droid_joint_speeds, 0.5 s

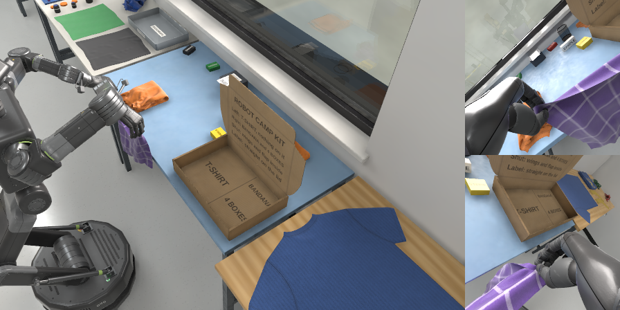R joints 119 9 -119 102 93 -90 145, 439 -66 211, -3 4 -100, 51 -86 -5, 0, tips 16 49 121, 23 58 125, 5 55 124, -13 51 121, -28 54 110. L joints 70 63 -70 133 41 -73 64, 441 202 212, 20 -3 -98, -97 14 -20, 0, tips 16 -47 121, 18 -58 125, 4 -53 124, -13 -51 122, -27 -53 109. Torso joints 321. Base. Camera 74 -1293 1385, 39 55 -74, 82 -57 1

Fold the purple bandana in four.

[-0.21, -0.04, 0.03, -0.46, -0.16, -0.01, -0.32, 1.00, 0.000, 0.000, 0.000, 0.000, 0.000, 0.000, 0.000, 0.000, 0.000, 0.000, 0.000, 0.000, 0.000, 0.000, 0.000, 0.04, -0.19, -0.07, -0.43, 0.00, 0.19, -0.17, 1.00, 0.000, 0.000, 0.000, 0.000, 0.000, 0.000, 0.000, 0.000, 0.000, 0.000, 0.000, 0.000, 0.000, 0.000, 0.000, 0.000, 0.000, 0.000, 0.000]
